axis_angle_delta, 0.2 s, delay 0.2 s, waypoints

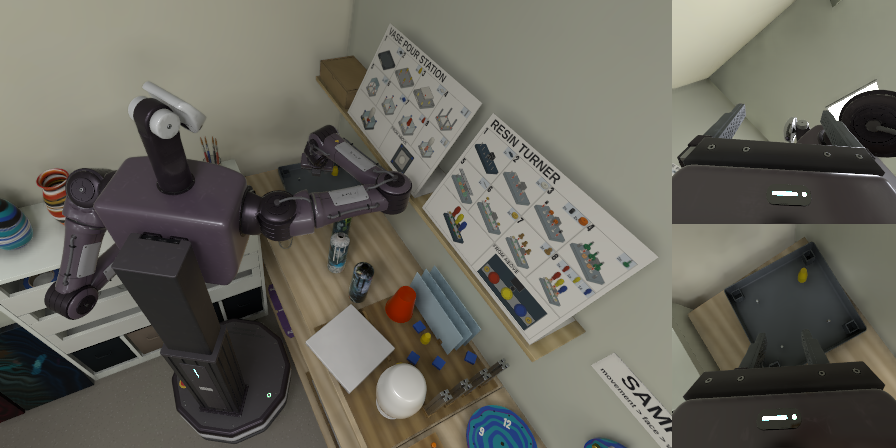R 522 -270 211, 53 2 -85, 5 -100 1, 50. L 230 184 429, 0 0 100, -95 32 0, 110. Base. Camera -504 -367 1174, 63 0 -78, 11 -99 9

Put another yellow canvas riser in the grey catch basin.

right position: -6.9 1.9 4.9; rotation: 0.02 0.20 0.98 7.2
left position: 0.0 0.0 0.0; rotation: -0.05 1.00 -0.01 0.1
base: 0.0 0.0 0.0
